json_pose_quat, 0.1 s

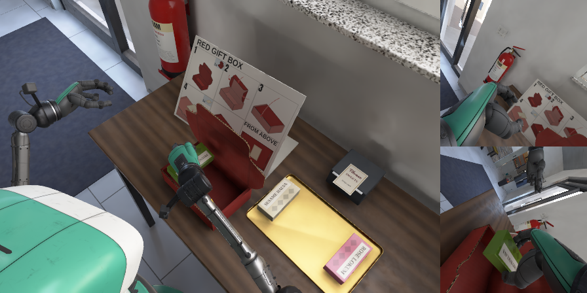R 460 87 123, 55 4 -83, 30 92 24, 54, tips 15 12 124, 24 81 125, 6 81 125, -10 43 56, -22 41 51. L 475 358 252, 56 -77 -31, -81 -59 2, 36, tips 15 -22 124, 23 -73 125, 6 -73 125, -10 -40 66, -21 -39 59. Base. Camera 72 -257 925, 49 30 -82, 49 -87 -3
{"right": {"position": [0.460, 0.087, 0.123], "rotation": [0.278, 0.180, 0.941, 0.074], "gripper": 0.054, "thumb": [0.015, 0.012, 0.124], "index": [0.024, 0.081, 0.125], "middle": [0.006, 0.081, 0.125], "ring": [-0.010, 0.043, 0.056], "little": [-0.022, 0.041, 0.051]}, "left": {"position": [0.475, 0.358, 0.252], "rotation": [0.274, 0.725, -0.359, 0.520], "gripper": 0.036, "thumb": [0.015, -0.022, 0.124], "index": [0.023, -0.073, 0.125], "middle": [0.006, -0.073, 0.125], "ring": [-0.010, -0.040, 0.066], "little": [-0.021, -0.039, 0.059]}, "base": [0.000, 0.000, 0.000]}

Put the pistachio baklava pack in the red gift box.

{"right": {"position": [0.460, 0.088, 0.123], "rotation": [0.279, 0.179, 0.940, 0.074], "gripper": 0.039, "thumb": [0.016, 0.038, 0.119], "index": [0.023, 0.068, 0.123], "middle": [0.006, 0.069, 0.122], "ring": [-0.010, 0.042, 0.056], "little": [-0.021, 0.041, 0.051]}, "left": {"gripper": 0.038, "thumb": [0.015, -0.020, 0.125], "index": [0.023, -0.074, 0.125], "middle": [0.006, -0.073, 0.126], "ring": [-0.010, -0.041, 0.066]}}
